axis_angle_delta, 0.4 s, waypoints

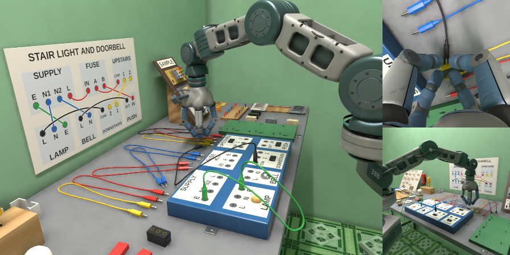R 469 -441 61, -3 -1 -100, -24 -97 1, 19, tips 0 -19 158, 19 0 158, 0 19 158, -19 0 158. Base. Camera 651 449 396, -16 -93 -33, -98 18 -5

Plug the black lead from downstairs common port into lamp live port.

position: 0.6 0.3 -3.6; rotation: -0.53 0.82 0.21 12.6; gripper: 1.9; thumb: 0.0 0.0 0.0; index: 0.1 0.0 0.0; middle: 0.0 0.0 0.0; ring: -0.1 0.0 0.0
base: 0.0 0.0 0.0
